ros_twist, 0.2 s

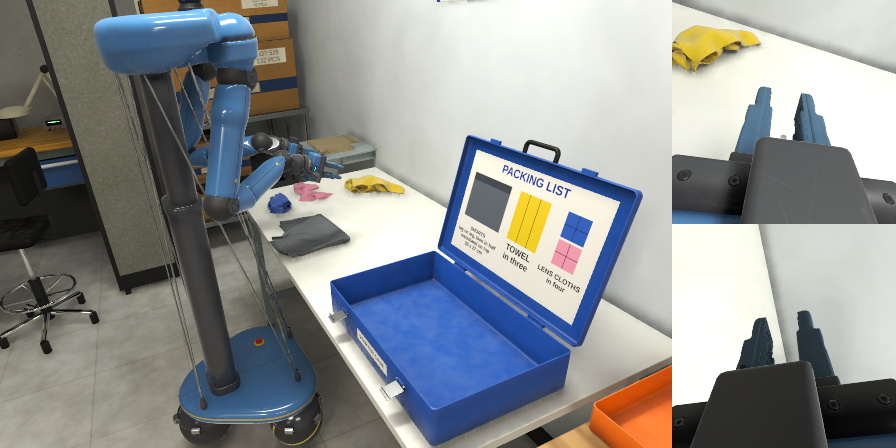R 419 -120 296, 93 1 -38, 38 0 93, 25. L 427 112 305, 93 -3 -37, 0 -100 9, 24. Base. Camera -264 -1557 850, 38 82 -43, 89 -45 -7

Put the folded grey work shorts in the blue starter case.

right_twist: {linear: {x: 0.009, y: 0.008, z: -0.022}, angular: {x: 0.00, y: 0.17, z: 0.00}}
right_gripper: {position: 0.025}
left_twist: {linear: {x: 0.009, y: -0.004, z: -0.023}, angular: {x: 0.15, y: 0.13, z: -0.13}}
left_gripper: {position: 0.027}
cmd_vel: {linear: {x: 0.002, y: 0.000}, angular: {z: 0.00}}
